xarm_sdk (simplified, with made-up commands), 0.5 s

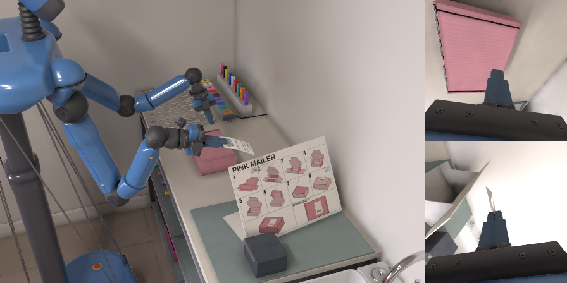R 511 -467 378, 94 -24 -23, 23 -4 97, 0. L 686 4 169, 23 -24 -94, 96 -7 26, 0. Base. Camera -75 -1662 1238, 35 76 -54, 90 -43 -2
right.set_servo_cartesian([511.4, -467.4, 378.5, 103.4, 0.9, 75.6])
right.set_gripper_position(3)
left.set_servo_cartesian([686.1, 3.6, 169.2, 164.7, 12.3, 82.3])
left.set_gripper_position(0)
base.move(0.0, 0.0, 0.0)

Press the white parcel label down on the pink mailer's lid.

right.set_servo_cartesian([564.7, -351.8, 337.3, 106.3, -0.9, 81.2])
right.set_gripper_position(2)
left.set_servo_cartesian([693.4, -11.9, 164.0, 164.8, 12.3, 82.2])
